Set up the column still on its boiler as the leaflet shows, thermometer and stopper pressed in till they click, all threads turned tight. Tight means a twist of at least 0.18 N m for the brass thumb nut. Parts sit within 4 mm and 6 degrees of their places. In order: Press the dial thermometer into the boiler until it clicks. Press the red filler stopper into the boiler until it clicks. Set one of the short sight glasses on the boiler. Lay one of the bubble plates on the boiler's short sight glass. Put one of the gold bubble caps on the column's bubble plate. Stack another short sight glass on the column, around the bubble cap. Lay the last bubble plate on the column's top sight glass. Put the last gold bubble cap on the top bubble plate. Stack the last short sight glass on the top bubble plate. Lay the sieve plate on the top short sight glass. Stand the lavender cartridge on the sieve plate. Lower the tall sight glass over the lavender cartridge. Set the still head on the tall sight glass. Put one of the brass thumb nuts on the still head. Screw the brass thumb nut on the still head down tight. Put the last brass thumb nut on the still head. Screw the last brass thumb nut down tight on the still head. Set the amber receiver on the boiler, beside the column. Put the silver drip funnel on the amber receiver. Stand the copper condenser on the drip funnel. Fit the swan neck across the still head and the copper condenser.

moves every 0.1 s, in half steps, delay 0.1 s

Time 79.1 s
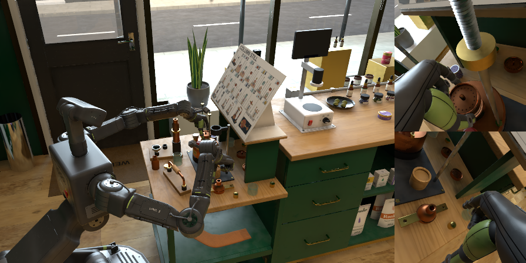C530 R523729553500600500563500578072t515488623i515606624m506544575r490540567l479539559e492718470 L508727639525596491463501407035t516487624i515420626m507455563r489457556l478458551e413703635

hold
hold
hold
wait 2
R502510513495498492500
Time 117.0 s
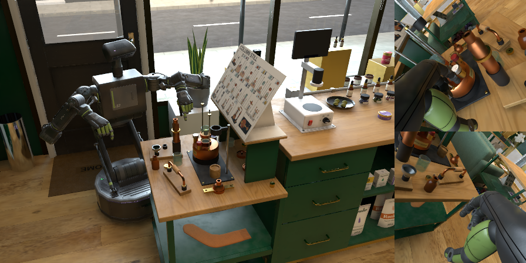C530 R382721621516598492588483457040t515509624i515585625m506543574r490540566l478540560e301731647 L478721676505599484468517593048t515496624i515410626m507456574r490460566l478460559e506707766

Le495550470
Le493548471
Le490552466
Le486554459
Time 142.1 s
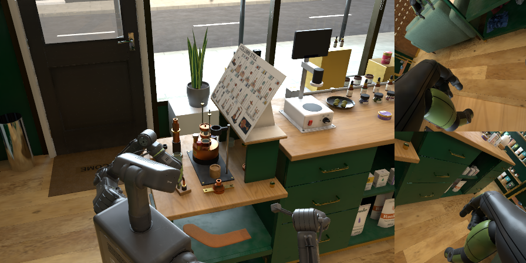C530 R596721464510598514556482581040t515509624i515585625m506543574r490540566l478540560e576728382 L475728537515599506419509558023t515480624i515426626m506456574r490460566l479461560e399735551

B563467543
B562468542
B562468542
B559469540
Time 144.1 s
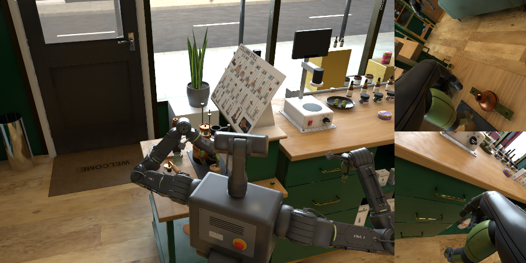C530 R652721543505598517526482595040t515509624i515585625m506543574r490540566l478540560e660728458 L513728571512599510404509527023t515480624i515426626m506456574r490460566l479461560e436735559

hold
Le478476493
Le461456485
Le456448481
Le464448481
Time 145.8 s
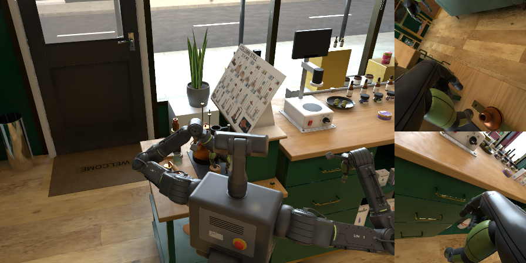C530 R652721543505598517526482595040t515509624i515585625m506543574r490540566l478540560e660728458 L529725562506599513403503525023t515480624i515427626m506456574r490460566l479461560e448723571

L596502461505490504500
L596510468504488499500
L595518477503484498500
L594526484504480495500
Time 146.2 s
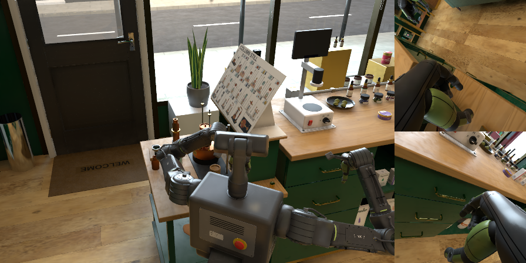C530 R652721543505598517526483595040t515509624i515585625m506543574r490540566l478540560e660728458 L550727554501599516402499517023t515480624i515427626m506456574r490460566l479461560e472721580

L593534492506480494500
L591542501506480491500
L588550510506478491500
L580554520506476491500
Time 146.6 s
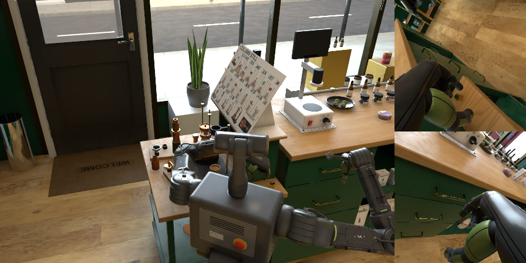C530 R652721543505598517526482595040t515509624i515585625m506543574r490540566l478540560e660728458 L570735553502598521400501502023t515480624i515427626m506456574r490460566l479461560e490724580

L571560532505476492500
L560562545504474495500
L544560557504474499500
L530556564503478501500
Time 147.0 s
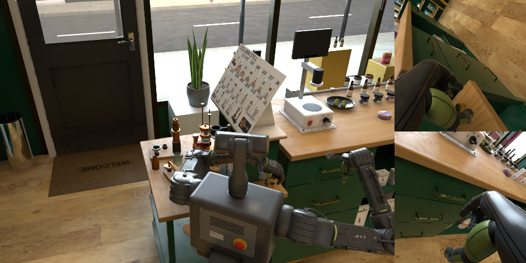C530 R652721543505598517526482595040t515509624i515585625m506543574r490540566l478540560e660728458 L585748560500597525401505484023t515480624i515427626m506456574r490460566l479461560e498730577

L515548560501482502500
L504536550499486503500
L498520530
L498506511500496500500
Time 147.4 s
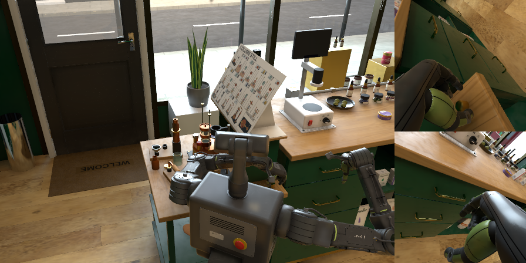C530 R652721543505598517526482595040t515509624i515585625m506543574r490540566l478540560e660728458 L588757572495597525404502472023t515480624i515427626m506456574r490460566l479461560e498733576

L497500502
hold
hold
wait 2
L496498498
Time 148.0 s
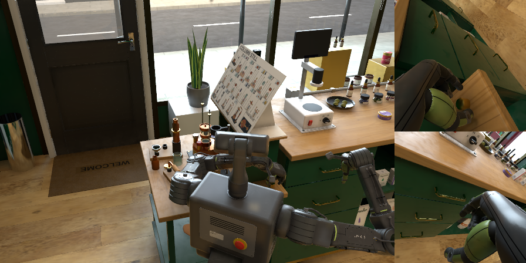C530 R652721543505598517526482595040t515509624i515585625m506543574r490540566l478540560e660728458 L588757573495597525404503471023t515480624i515427626m506456574r490460566l479461560e497733576

hold
L497496499
hold
hold
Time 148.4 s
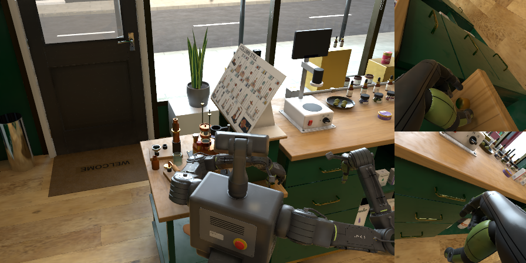C530 R652721543505598517526482595040t515509624i515585625m506543574r490540566l478540560e660728458 L588757572495597525404503471023t515480624i515427626m506456574r490460566l479461560e497733576

L498510516501496502500
L498522530499492503500
L497524533499490503500
L499518527499492503500
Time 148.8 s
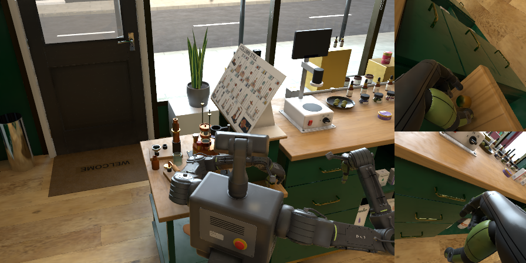C530 R652721543505598517526482595040t515509624i515585625m506543574r490540566l478540560e660728458 L588761577492597524406501467023t515480624i515427626m506456574r490460566l479461560e497734576

L498508516
hold
hold
Lt500496501i500506500
hold
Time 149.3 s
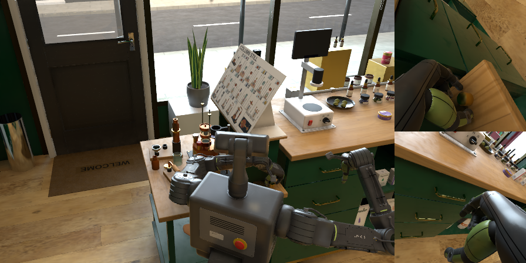C530 R652721543505598517526482595040t515509624i515585625m506543574r490540566l478540560e660728458 L588762579491597524406500465023t515480624i515427626m506456574r490460566l479461560e497734576

Lt500496500i500506499
Lt500494500i500506500
Lt500494500i500505500
Li500505500
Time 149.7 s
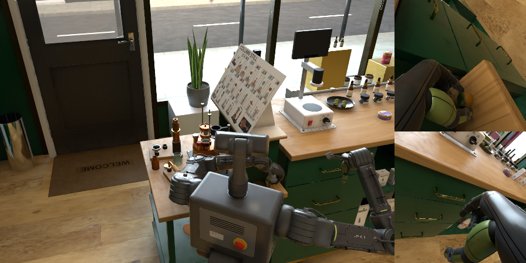C530 R652721543505598517526482595040t515509624i515585625m506543574r490540566l478540560e660728458 L588762579491597524406500465013t515474625i515435626m506456574r490460566l479461560e497734576

Lt500499500i500502500
Lt500492498i501509498m500500499r500500499l500500499
Lt501485495i502516495m500500497r500500497l500500497
Lt502479493i504521492l501500497
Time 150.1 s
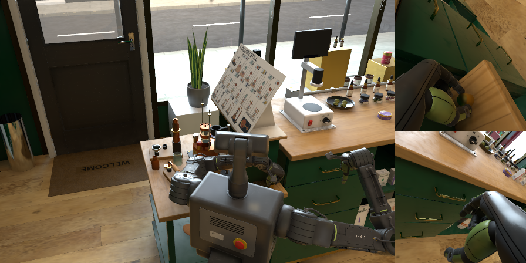C530 R652721543505598517526482595040t515509624i515585625m506543574r490540566l478540560e660728458 L588762579491597524406500465010t515471625i515437626m507456573r490460565l479461559e497734576

Lm500500497r500500497
Lt501479493i503521492m500500497r500500497l501499497
Lt502479493m500500497r500500497
Lt502485496i501514495m500500497r500500497
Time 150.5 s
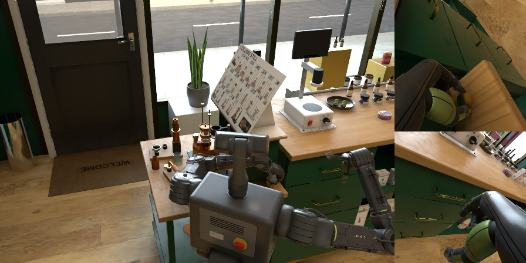C530 R652721543505598517526482595040t515509624i515585625m506543574r490540566l478540560e660728458 L588762579491597524406500465009t515471624i515438625m507456569r490460561l479460555e497734576

Lt502490498i502509498m500500497r500500497l500500498
Lt502488497i502511497m500500497l500500498
Lt502481494i503518494m500500497r500499498
Lt502479493i503521492m500500497r500499498l500499498
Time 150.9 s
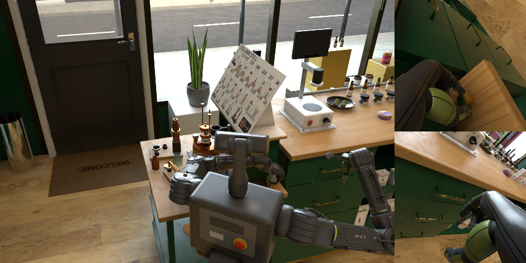C530 R652721543505598517526482595040t515509624i515585625m506543574r490540566l478540560e660728458 L588762579491597524406500465009t515471624i516438626m507456566r490460559l479460553e497734576

Lt502478493i503522492
Lm500499498r499499498
Ll500499499
hold
L496496498
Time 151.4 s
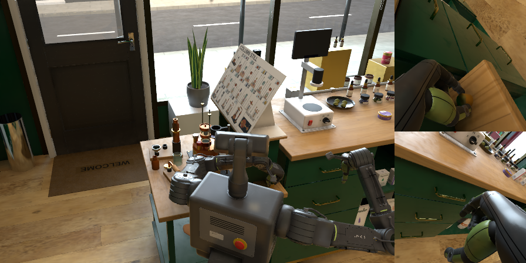C530 R652721543505598517526482595040t515509624i515585625m506543574r490540566l478540560e660728458 L588762579491597524406500465009t515471624i515438626m507455563r490458556l478458551e497734576

L487482492501498502500
L475466483502498503500
L454460470502498506500
L436462460502498511500
